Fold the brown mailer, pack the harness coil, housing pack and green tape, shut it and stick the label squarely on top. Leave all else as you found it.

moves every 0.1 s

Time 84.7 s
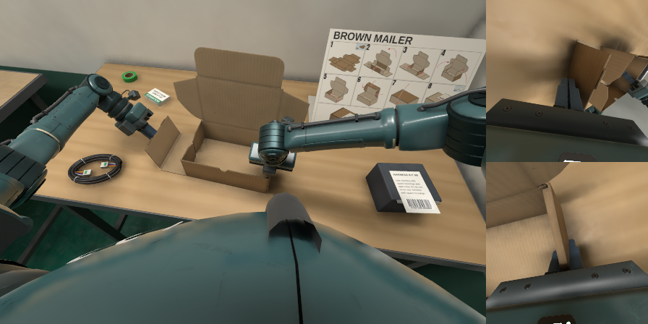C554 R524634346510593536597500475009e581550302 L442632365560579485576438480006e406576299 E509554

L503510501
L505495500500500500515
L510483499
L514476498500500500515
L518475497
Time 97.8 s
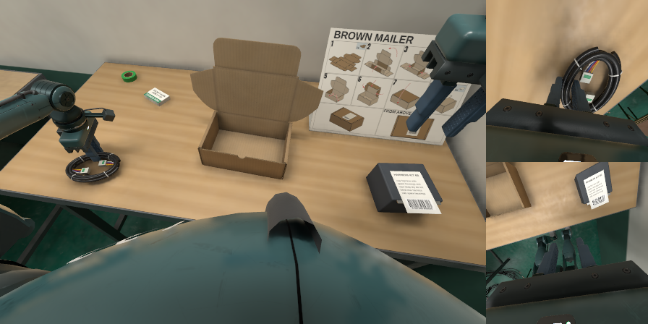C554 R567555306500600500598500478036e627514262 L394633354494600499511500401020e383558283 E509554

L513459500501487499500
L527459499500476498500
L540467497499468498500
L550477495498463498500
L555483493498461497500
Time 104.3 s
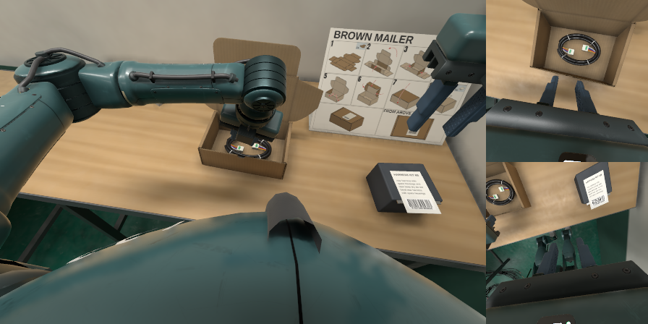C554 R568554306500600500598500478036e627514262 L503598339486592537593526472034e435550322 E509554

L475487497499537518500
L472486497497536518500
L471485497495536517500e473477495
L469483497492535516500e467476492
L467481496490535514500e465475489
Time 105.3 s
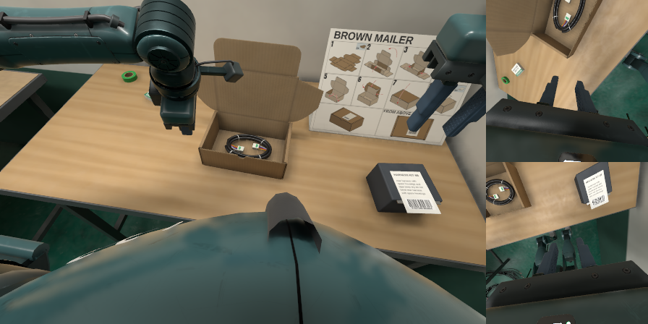C554 R568554306500600500598500478036e627513262 L475581335488594533500533406034e406530313 E509554

L501500501
hold
hold
L486480492492508500500
L474458483483516499500
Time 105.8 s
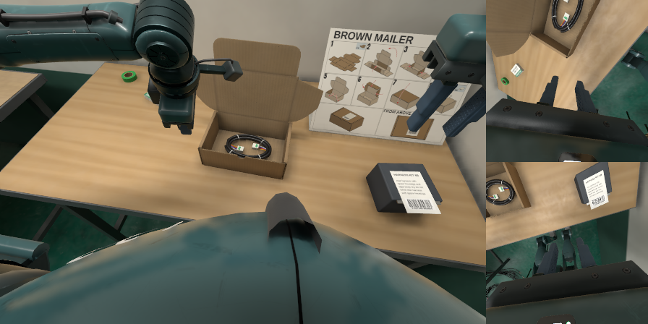C554 R568555306500600500598500478036e627513262 L473579334489595530497529404034e404529311 E509554

L472445475479514495500
L481446473479508493500
L490457478484503494500
L496472485490501496500
L499486492
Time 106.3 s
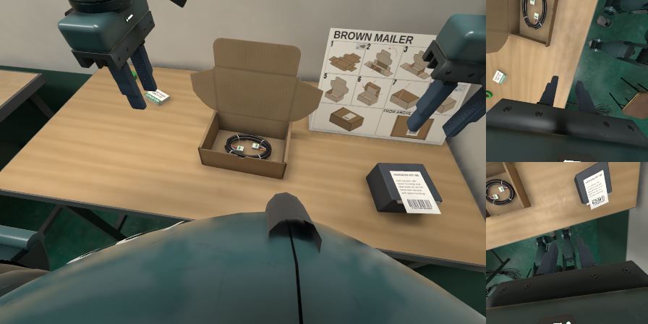C554 R568555306500600500598500478036e627513262 L464556323499600502484501401034e395523303 E509554

hold
hold
hold
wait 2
B500503497
B499509490
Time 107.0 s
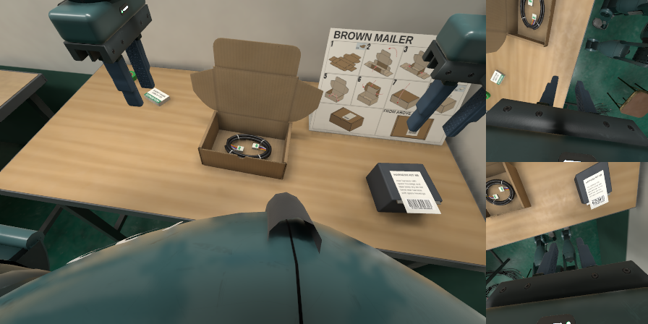C554 R568555306500600500598500478036e627513262 L464554322500600501485500401034e395522303 E509554

B498516483
B498522477
B498527472
B497532467
B497534463
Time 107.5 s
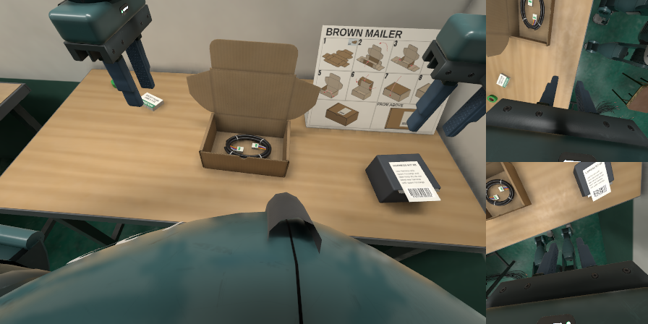C554 R568555306500600500598500478036e627513262 L464554322500600500485500401034e395522303 E509554

B497536461
B497536461
B497536463
B497534465
B497530468
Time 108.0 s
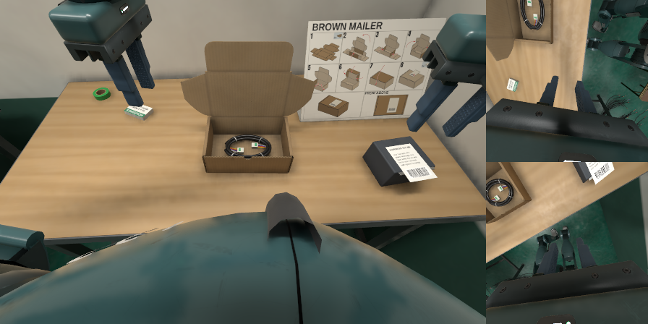C554 R568554306500600500598500478036e627513262 L464554322500600501485500401034e395522303 E509554

B498525472
B498520478
B499514485
B499508492
B499504496
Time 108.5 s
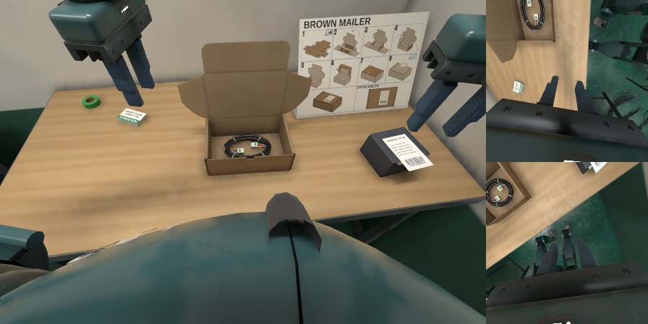C554 R568554306500600500598500478036e627513262 L464554322500600501485500401034e395522303 E509554

B497506493
B495512486
B492520477
B489526471
B487531466
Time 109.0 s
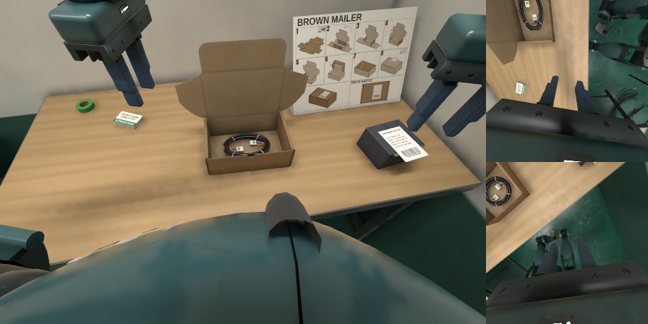C554 R568555306500600500598500478036e627513262 L464554322500600500485500401034e395522303 E509554

B486534462
B486536459
B486537459
B486535460
B487533463
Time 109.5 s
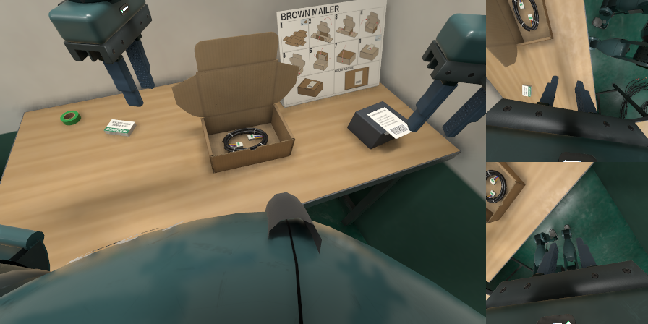C554 R568554306500600500598500478036e627513262 L464554322500600500485500401034e395522303 E509554

B488529467
B490524473
B493517480
B496510487
B498504495
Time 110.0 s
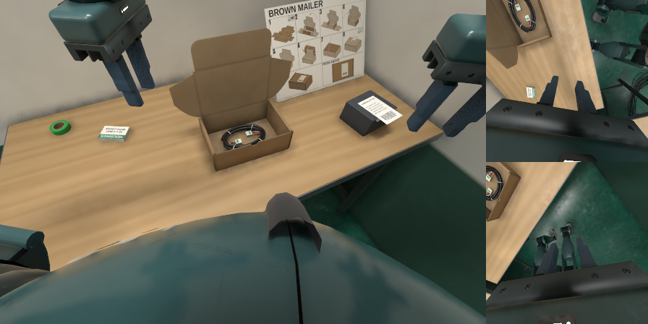C554 R568554306500600500598500478036e627513262 L464554322500600501485501401034e395522303 E509554

hold
R500500500
hold
hold
L499501501500500500540
